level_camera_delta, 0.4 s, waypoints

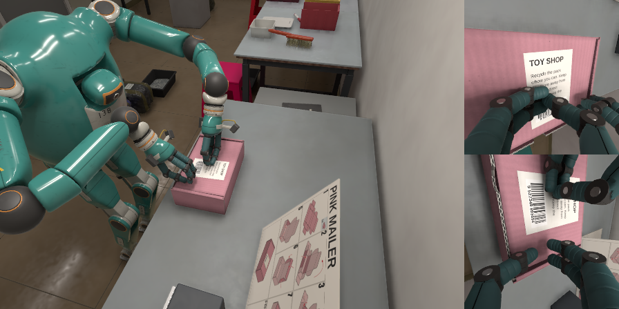R -157 631 543, 56 82 -15, 79 -58 -21, 12, tips 0 -14 144, 12 15 147, -12 15 146. L -94 640 619, -14 88 -46, -30 -48 -83, 0, tips 0 9 143, 12 1 143, -12 1 143. Base. Camera 726, -2 70 71, 100 3 0

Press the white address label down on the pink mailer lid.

R500510499500500502525t500476506i500500500 L467498508501500501500t500500500i500493503m500493503 B500500500
